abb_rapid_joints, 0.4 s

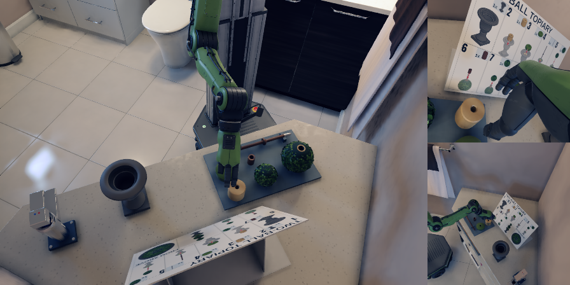R joints 19 20 81 -62 29, 605 -356 129, 10 -4 -99, 87 -48 11, 66, tips 15 7 124, 24 87 125, 6 88 125, -10 40 66. Torso joints 825. Base. Camera 976 -578 896, -52 23 -82, 39 92 1
MoveAbsJ [19.5,19.9,80.7,-61.8,29.3], vmax, fine, tool0;
g_MoveTo 65.6;
Set_thumb [15.0,6.7,124.4];
Set_index [23.6,87.2,125.5];
Set_middle [5.9,87.6,125.3];
Set_ring [-9.9,40.1,66.0];
Set_torso [824.8];
Set_base [0.0,0.0,0.0];

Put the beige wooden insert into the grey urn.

MoveAbsJ [27.8,16.6,66.9,-61.1,24.6], vmax, fine, tool0;
g_MoveTo 66.0;
Set_thumb [15.1,6.9,124.3];
Set_index [23.8,86.9,125.4];
Set_middle [6.0,87.8,125.3];
Set_ring [-10.1,40.1,66.7];
